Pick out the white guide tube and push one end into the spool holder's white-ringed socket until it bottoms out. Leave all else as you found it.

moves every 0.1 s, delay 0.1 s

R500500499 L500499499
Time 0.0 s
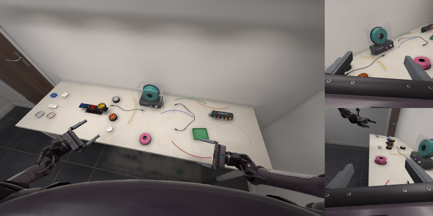C554 R549667299405507531529477593110e620587247 L400658332567507574569529434110e378588233

B501496500
B503487500
B507474500
B510461501
R507501500 B512452501
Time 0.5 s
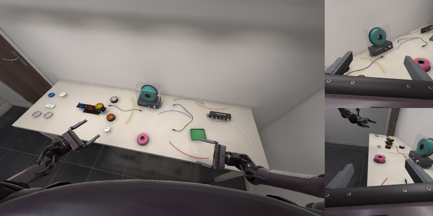C554 R551667300405508531529477593110e623587247 L402659332567507574569529434110e381588234

B514445500
B515442500
B514443501
B513448501
B512454500
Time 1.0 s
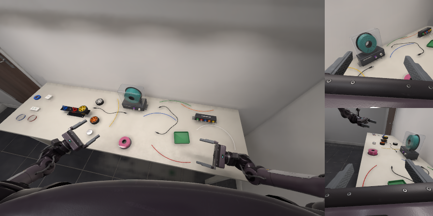C554 R549667299405507531529477593110e619586246 L399658332567507574569529434110e377588233

L498500498 B509464500
B506475500
B503488500
hold
hold
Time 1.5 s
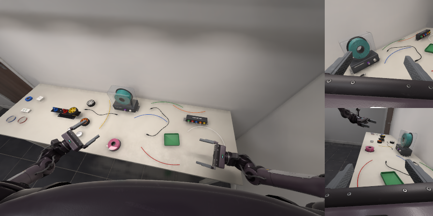C554 R548667299405507531529477593110e618586246 L398658331567507574569529434110e376588232

hold
hold
hold
hold
hold
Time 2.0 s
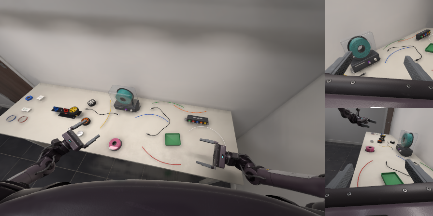C554 R549667299405507531529477593110e620586246 L400658332567507574569529434110e378588233

hold
hold
R500499502500499498460
R501498507500497496460
R502497515500495492460
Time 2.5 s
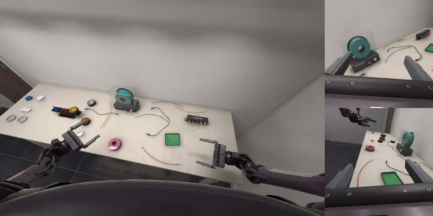C554 R549667300405509530527477593110e620586247 L400658332567507574569529434110e378588233

R503497520499493488500
R505497524499492486500
R504496525499492485460
R504496525499491485460
R504495526499491485460
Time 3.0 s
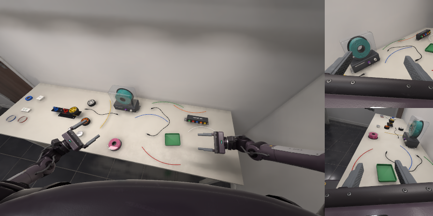C554 R551665313407532517509474596059e622574256 L400658332567507574569529434110e378588233

R505495526499491484500
R506495526499491484500
R506496526499491485500
R505496526499491485500
R506495527499491485500
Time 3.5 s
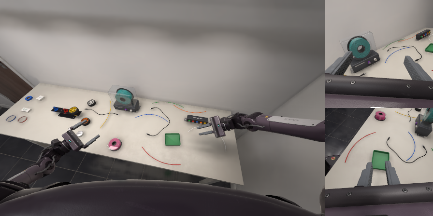C554 R554663329420560499483478596026e616561274 L400658332567507574569529434110e378588232

R506494527499492485500
R506495526499492484500
R507494526499491484500
R507494526499491485500
R507494526499491485500
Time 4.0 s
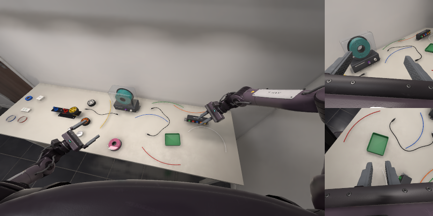C554 R558661342439578487464488593026e605553287 L400658331567507574569529434110e378588232

R507494525499492486500
R506494523499493487500
R505496516500494490500
R503497509500496494500
R503499503
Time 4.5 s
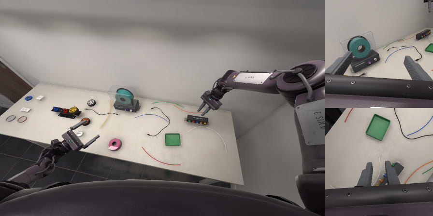C554 R561658355461589478450500587026e585550299 L400658331567507574569529434110e379588232

hold
hold
hold
hold
R500499498
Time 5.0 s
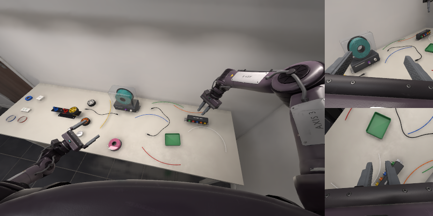C554 R561658355461590478450500587026e584551300 L400658331567507574569529434110e378588232

R500500498 L501498499
R501502498e498507501 Le499501501
R501506498e498511501 Le497502500
R502510499e497513501 Le496503499
R501512499e497515501 Le495503498
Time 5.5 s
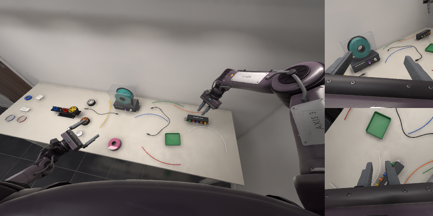C554 R561658355461590478450500587026e585551300 L400655331567507574569529434110e377586231

R501514499e497518501 Le494503498
R501516498e498520501 Le494504499
R501518498e498522501 Le493503499
R501519498e498523501 Le493504499
R501519499e497523501 Le494504500
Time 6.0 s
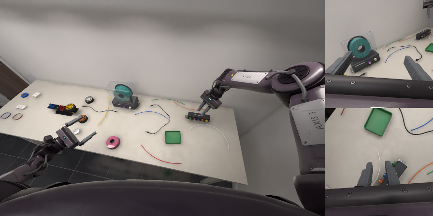C554 R561658355461590478450500587026e585550300 L400646331567507574569529434110e374578230

R501518499e497522501 Le494503502
R501518498e497521501 Le495502503
R501517498e497519501 Le496502503
R501514499e497517501 Le496502503
R500512499e498515501 Le497503504
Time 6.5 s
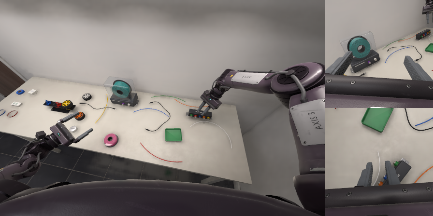C554 R562659355461590478450500587026e585551300 L400637331567507574569529434110e371569231

R500508499e498512502 L501499498
R501505498e498509501
hold
hold
hold
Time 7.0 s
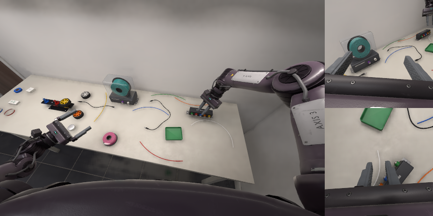C554 R561658355461590478450500587026e585551300 L400633331567507574569529434110e370565232

R501500499 L501499499
hold
R501501499500500500496
R500507498
R498514497
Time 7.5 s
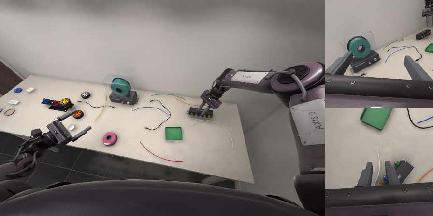C554 R561659355461590478450500587026e584552300 L400633332567507574569529434110e370565232

R496526496
R496536495
R495541495501500499500
R495539495
R496532495
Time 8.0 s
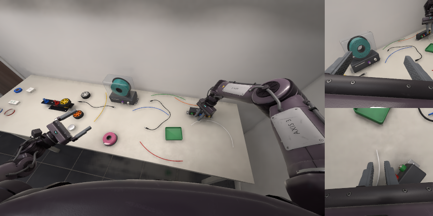C554 R559678353462590478450500587022e578567300 L400633331567507574569529434110e370565232

R498523497
R499516498
R499511498
R500506498
R500503498500500500479
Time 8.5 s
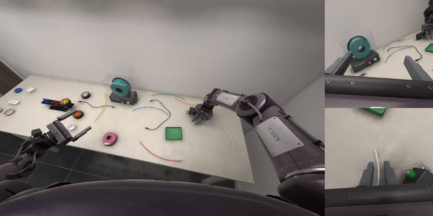C554 R558686353462590478450500587021e574576299 L400633332567507574569529434110e370565233

hold
hold
hold
hold
hold
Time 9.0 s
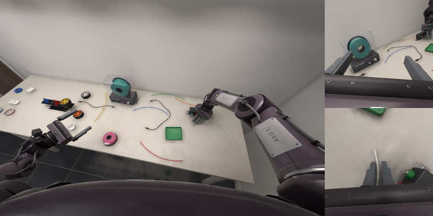C554 R558686354462590478450500587003e573577299 L400633332567507574569529434110e370565233

hold
hold
R501495495500501500500
R502485495500502500500
R503467497500503501500
R503454495500505500500
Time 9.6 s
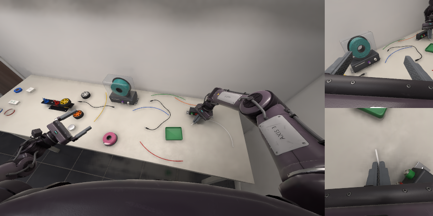C554 R558682352462590479452500588003e580567299 L400633331567507574569529434110e370565232

R503446494500509500500
R504445493499512500500
R505450493499515501500e534468483
R504456493500518501500e535477477
R505463493500519500500e532484476
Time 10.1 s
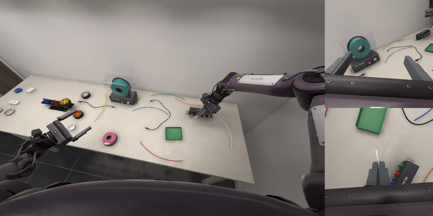C554 R559655350458590489473500596003e600546291 L400633332567507574569529434110e370565232

R505468493499518500500e528492477
R505472493499518501500e525496477
R506475493500519500500
R506477493500519500500
R506479493500518500500
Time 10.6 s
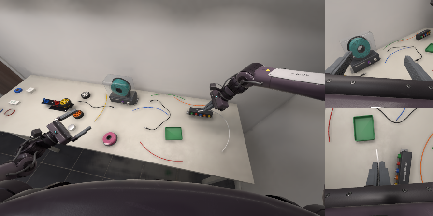C554 R562638347457590504509500600003e614542276 L400633332567507574569529434110e370565232

R505482493500518500500
R505483494500518500500
R505485495500519500500
R505485496500519501500
R504486497500518501500
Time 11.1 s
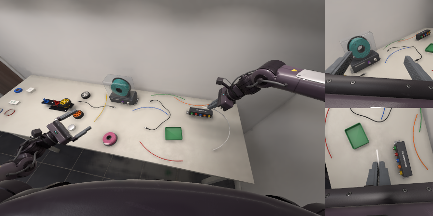C554 R564629344461590519543500590003e622542265 L400633332567507574569529434110e370565232

R504487497500518500500
R504487496500518500500
R504487497500519500500
R504488497500519500500
R504488497500518500500
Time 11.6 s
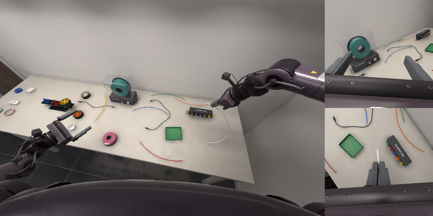C554 R566623343468590530569500572003e624542259 L400633332567507574569529434110e370565233

R504488497499518500500
R504488498500519500500
R504489498500519499500e499493501
R504489497500518500500
R504488497500518500500
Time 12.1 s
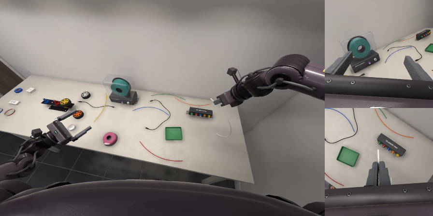C554 R568616342482590540592500540003e625540257 L400633332567507574569529434110e370565233

R505489497500519500500
R504489497500519500500
R504488497500518500500
R504489497500518500500
R504490497500517499500e492486511
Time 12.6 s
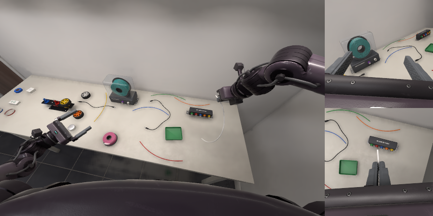C554 R569610341495590543600501509003e624538259 L400633332567507574569529434110e370565233

R503493497499512499500e493486509
R502495498500508500500
hold
hold
hold
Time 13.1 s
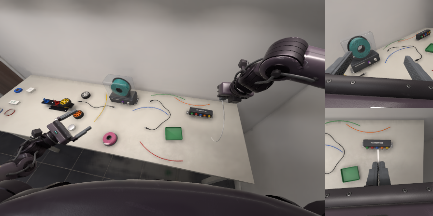C554 R571607341505590543599500489003e622534262 L400633332567507574569529434110e370565233

R501499499
R501499498
R502498498
hold
hold
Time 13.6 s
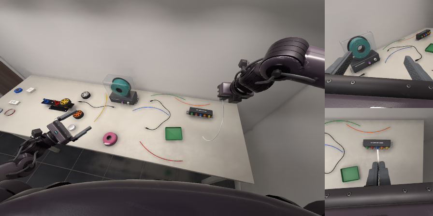C554 R571607340505590543599500489003e622534261 L400633332567507574569529434110e370565233

hold
hold
hold
hold
hold
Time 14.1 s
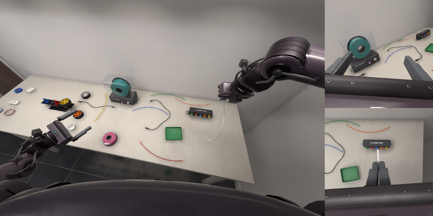C554 R571607340505590543599500489003e622534261 L400633332567507574569529434110e370565233

hold
B500502500
B501508500
B503518500
B505528500
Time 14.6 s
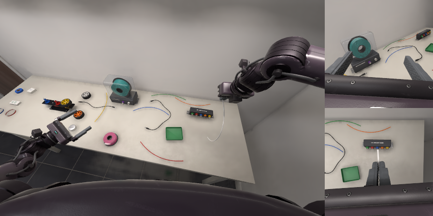C554 R570607341504590544599501489003e621534262 L399632332567507574569529434110e369565233

B506537500
B507544500
B507550500
B508555499
B508557499
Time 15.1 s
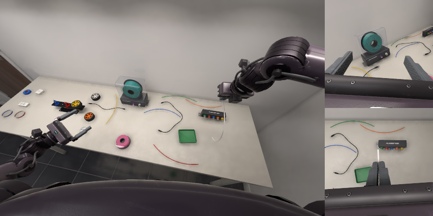C554 R571607340505590543599500489003e622534261 L400633332567507574569529434110e369565233

B509557500
B509555500
R501500499 B508552500
B507548500
B506541500
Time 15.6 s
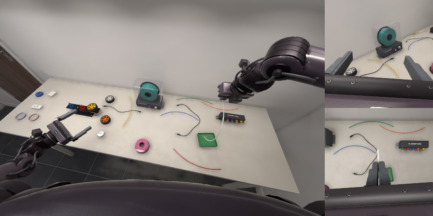C554 R571607340505590543599500489003e625534260 L400633332567507574569529434110e373565232

B505533499
B504525500
B502516500
hold
hold
